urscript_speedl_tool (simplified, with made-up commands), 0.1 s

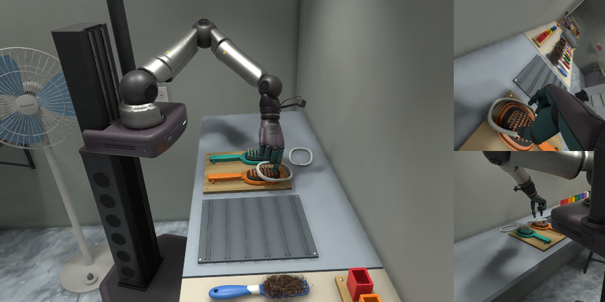R 114 575 926, -13 99 11, 10 12 -99, 32, tips 15 15 125, 15 79 126, 6 44 74, -10 40 66, -21 39 60. Base. Camera 647, -3 49 87, 100 6 0

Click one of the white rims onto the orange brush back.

speedl(in_tool([0.050, 0.012, 0.007, 0.25, -0.41, -0.46]), a=5)
rq_move(91)
set_thumb([0.000, 0.000, 0.000])
set_index([0.000, 0.000, 0.000])
set_middle([0.000, 0.000, 0.000])
set_ring([0.000, 0.000, 0.000])
set_little([0.000, 0.000, 0.000])
set_base([0.000, 0.000, 0.00])
